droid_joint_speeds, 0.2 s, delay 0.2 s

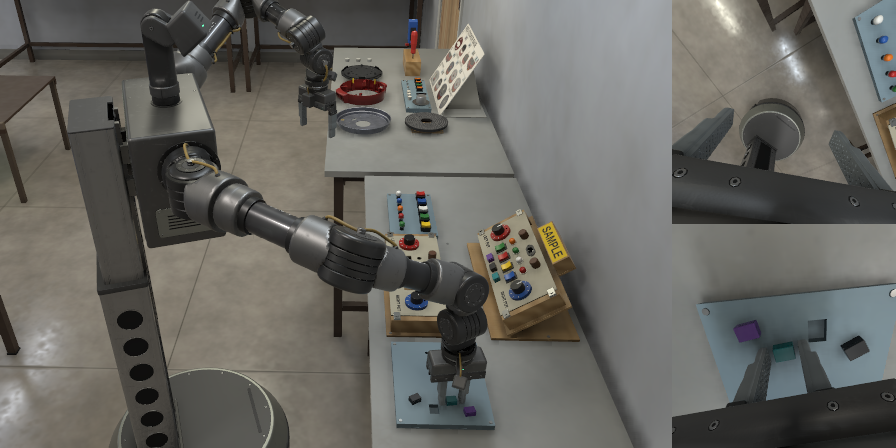R joints 90 57 -121 64 -62 13 22, 518 -594 29, 1 0 -100, -98 20 -1, 32. L joints 130 36 -127 115 -66 24 12, 481 283 269, 0 0 -100, 47 -88 0, 110. Torso joints 740. Camera 1 -1415 1069, 25 80 -54, 95 -30 0

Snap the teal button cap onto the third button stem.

[0.01, 0.00, 0.00, 0.00, -0.01, 0.00, 0.00, 1.00, 0.00, 0.00, 0.00, 0.00, 0.00, 0.00, 0.00, 0.00, 0.000]
